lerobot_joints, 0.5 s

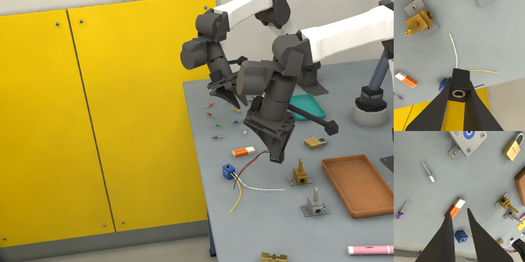R joints 27 40 57 81 58 -25, 390 -48 958, -21 48 -85, -74 48 46, 22. L joints 7 12 89 67 79 -39, 403 256 979, 19 -21 -96, 73 69 0, 22. Camera 773 1131 1607, -17 -84 -51, -97 25 -8
{"right_j1.pos": 27.1, "right_j2.pos": 40.0, "right_j3.pos": 56.7, "right_j4.pos": 81.1, "right_j5.pos": 58.2, "right_j6.pos": -25.1, "right_grip.pos": 29, "left_j1.pos": 6.6, "left_j2.pos": 11.8, "left_j3.pos": 88.8, "left_j4.pos": 66.9, "left_j5.pos": 79.4, "left_j6.pos": -38.8, "left_grip.pos": 29}

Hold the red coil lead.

{"right_j1.pos": 37.6, "right_j2.pos": 55.4, "right_j3.pos": 43.0, "right_j4.pos": 77.0, "right_j5.pos": 47.1, "right_j6.pos": -36.0, "right_grip.pos": 29, "left_j1.pos": 15.3, "left_j2.pos": -1.1, "left_j3.pos": 102.8, "left_j4.pos": 66.6, "left_j5.pos": 78.0, "left_j6.pos": -45.4, "left_grip.pos": 15}
